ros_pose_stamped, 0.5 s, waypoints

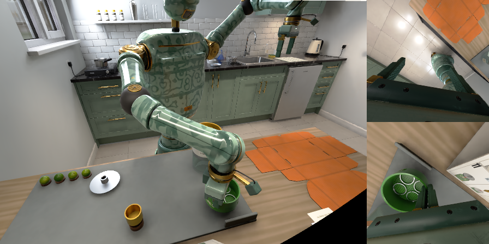R 609 -291 904, 1 0 -100, 38 -93 0, 4. L 425 392 1232, 0 0 -100, 0 -100 0, 110. Base. Camera 781 -557 1366, -66 55 -51, 64 77 -2
right_pose: {position: {x: 0.6093, y: -0.2908, z: 0.9042}, orientation: {x: -0.981, y: -0.193, z: -0.003, w: 0.000}}
right_gripper: {position: 0.0039}
left_pose: {position: {x: 0.4245, y: 0.3923, z: 1.2317}, orientation: {x: -1.000, y: 0.000, z: -0.001, w: 0.001}}
left_gripper: {position: 0.1100}
base: {forward: 0.0000, left: 0.0000, turn_left: 0.000}

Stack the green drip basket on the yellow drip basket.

right_pose: {position: {x: 0.5994, y: -0.2789, z: 1.0676}, orientation: {x: -0.933, y: -0.361, z: -0.006, w: 0.001}}
right_gripper: {position: 0.0003}
left_pose: {position: {x: 0.4240, y: 0.3925, z: 1.2317}, orientation: {x: -1.000, y: 0.000, z: -0.001, w: 0.001}}
base: {forward: 0.0000, left: 0.0001, turn_left: 0.000}
